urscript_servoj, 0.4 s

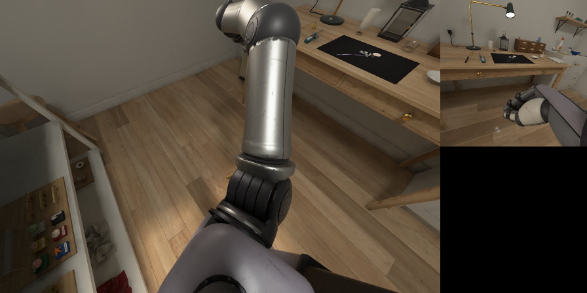R joints 153 41 -27 62 107 67 -35, 374 -692 868, 29 -54 -79, -88 -47 0, 0, tips 13 35 105, 20 42 105, 6 42 106, -9 35 51. Torso joints 516. Base. Head -55 58. Camera 90 -59 1174, 30 -43 -85, -82 -57 0
servoj([2.6636, 0.7122, -0.4694, 1.0899, 1.8671, 1.1653, -0.6032])
rq_move(255)
set_thumb([0.013, 0.035, 0.105])
set_index([0.020, 0.042, 0.105])
set_middle([0.006, 0.042, 0.106])
set_ring([-0.009, 0.035, 0.051])
set_torso([0.516])
set_base([0.000, 0.000, 0.0000])
set_head([-0.9607, 1.0111])

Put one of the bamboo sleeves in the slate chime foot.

servoj([2.6625, 0.7149, -0.4693, 1.0930, 1.8637, 1.1628, -0.5983])
set_thumb([0.013, 0.038, 0.103])
set_index([0.019, 0.040, 0.105])
set_middle([0.006, 0.040, 0.105])
set_ring([-0.009, 0.035, 0.052])
set_torso([0.474])
set_base([0.000, 0.000, -0.0002])
